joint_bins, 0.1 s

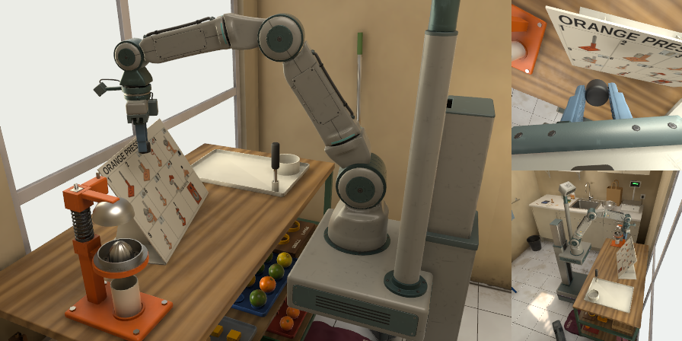R joints -8 25 7 78 -3 77 -16, 591 129 302, 0 1 -100, 52 -85 -1, 31. Torso joints 490. Base. Camera -108 1010 702, 37 -84 -40, -92 -40 -1

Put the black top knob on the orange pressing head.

121 131 130 119 126 134 135 58 128 128 128 128
